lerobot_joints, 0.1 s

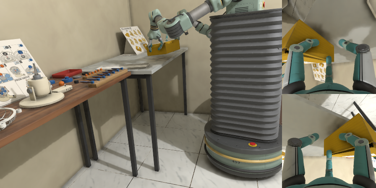R joints 43 16 -18 93 87 -130 -19, 602 -153 864, 32 31 -89, -12 95 29, 61, tips 0 -39 146, 33 20 147, -33 20 147. L joints 55 33 -49 93 91 -100 -19, 602 154 863, 32 -31 -89, 12 95 -29, 61, tips 0 38 147, 33 -19 147, -33 -20 147. Torso joints 340. Base. Camera -219 1556 1029, 54 -78 -30, -83 -54 -10
{"right_j1.pos": 43.0, "right_j2.pos": 15.8, "right_j3.pos": -18.3, "right_j4.pos": 93.4, "right_j5.pos": 86.9, "right_j6.pos": -129.5, "right_j7.pos": -19.5, "right_grip.pos": 43, "right_thumb_x.pos": 0.0, "right_thumb_y.pos": -38.6, "right_thumb_z.pos": 146.5, "right_index_x.pos": 33.1, "right_index_y.pos": 19.6, "right_index_z.pos": 146.7, "right_middle_x.pos": -33.2, "right_middle_y.pos": 19.6, "right_middle_z.pos": 146.7, "left_j1.pos": 55.2, "left_j2.pos": 33.0, "left_j3.pos": -48.8, "left_j4.pos": 93.3, "left_j5.pos": 91.1, "left_j6.pos": -99.6, "left_j7.pos": -19.0, "left_grip.pos": 43, "left_thumb_x.pos": 0.0, "left_thumb_y.pos": 38.1, "left_thumb_z.pos": 146.7, "left_index_x.pos": 33.0, "left_index_y.pos": -19.3, "left_index_z.pos": 146.7, "left_middle_x.pos": -33.3, "left_middle_y.pos": -19.7, "left_middle_z.pos": 146.5, "t1.pos": 339.9, "forward.pos": 0.0, "left.pos": 0.0, "turn_left.pos": 0.0}

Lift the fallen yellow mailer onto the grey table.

{"right_j1.pos": 42.8, "right_j2.pos": 14.9, "right_j3.pos": -18.9, "right_j4.pos": 94.0, "right_j5.pos": 86.1, "right_j6.pos": -128.8, "right_j7.pos": -18.0, "right_grip.pos": 52, "right_thumb_x.pos": 0.0, "right_thumb_y.pos": -38.9, "right_thumb_z.pos": 146.3, "right_index_x.pos": 33.0, "right_index_y.pos": 39.6, "right_index_z.pos": 145.7, "right_middle_x.pos": -33.4, "right_middle_y.pos": 29.9, "right_middle_z.pos": 146.9, "left_j1.pos": 55.3, "left_j2.pos": 32.0, "left_j3.pos": -49.3, "left_j4.pos": 94.0, "left_j5.pos": 90.4, "left_j6.pos": -99.2, "left_j7.pos": -16.7, "left_grip.pos": 52, "left_thumb_x.pos": 0.0, "left_thumb_y.pos": 38.2, "left_thumb_z.pos": 146.7, "left_index_x.pos": 32.1, "left_index_y.pos": -40.5, "left_index_z.pos": 145.5, "left_middle_x.pos": -33.3, "left_middle_y.pos": -30.6, "left_middle_z.pos": 146.9, "t1.pos": 340.0, "forward.pos": 7.4, "left.pos": -4.6, "turn_left.pos": 0.7}
